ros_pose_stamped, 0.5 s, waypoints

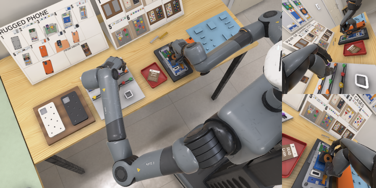R 489 -61 48, 3 2 -100, 95 -32 2, 14, tips 17 25 108, 26 66 109, 6 44 67, -13 41 60. L 560 211 104, 4 -18 -98, -49 86 -17, 21, tips 17 -28 123, 25 -66 125, 6 -65 125, -14 -66 121. Base. Camera 62 438 1147, 32 -21 -93, -61 -79 -3
right_pose: {position: {x: 0.4886, y: -0.0609, z: 0.0476}, orientation: {x: 0.812, y: 0.584, z: 0.016, w: 0.002}}
right_gripper: {position: 0.0140}
right_thumb: {thumb_x: 0.0171, thumb_y: 0.0246, thumb_z: 0.1079}
right_index: {index_x: 0.0257, index_y: 0.0659, index_z: 0.1090}
right_middle: {middle_x: 0.0056, middle_y: 0.0443, middle_z: 0.0671}
right_ring: {ring_x: -0.0134, ring_y: 0.0414, ring_z: 0.0597}
left_pose: {position: {x: 0.5599, y: 0.2114, z: 0.1036}, orientation: {x: 0.251, y: -0.964, z: 0.091, w: 0.006}}
left_gripper: {position: 0.0206}
left_thumb: {thumb_x: 0.0170, thumb_y: -0.0283, thumb_z: 0.1232}
left_index: {index_x: 0.0252, index_y: -0.0657, index_z: 0.1247}
left_middle: {middle_x: 0.0056, middle_y: -0.0651, middle_z: 0.1247}
left_ring: {ring_x: -0.0143, ring_y: -0.0661, ring_z: 0.1211}
base: {forward: 0.0000, left: 0.0000, turn_left: 0.000}

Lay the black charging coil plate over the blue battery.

right_pose: {position: {x: 0.4785, y: -0.0511, z: 0.0370}, orientation: {x: 0.815, y: 0.580, z: 0.016, w: 0.001}}
right_gripper: {position: 0.0000}
right_thumb: {thumb_x: 0.0180, thumb_y: 0.0321, thumb_z: 0.1054}
right_index: {index_x: 0.0247, index_y: 0.0573, index_z: 0.1055}
right_middle: {middle_x: 0.0056, middle_y: 0.0447, middle_z: 0.0635}
right_ring: {ring_x: -0.0134, ring_y: 0.0425, ring_z: 0.0579}
left_pose: {position: {x: 0.5600, y: 0.2113, z: 0.1036}, orientation: {x: 0.251, y: -0.964, z: 0.091, w: 0.006}}
left_gripper: {position: 0.0208}
left_thumb: {thumb_x: 0.0169, thumb_y: -0.0288, thumb_z: 0.1233}
left_index: {index_x: 0.0249, index_y: -0.0659, index_z: 0.1248}
left_middle: {middle_x: 0.0056, middle_y: -0.0650, middle_z: 0.1245}
left_ring: {ring_x: -0.0146, ring_y: -0.0661, ring_z: 0.1212}
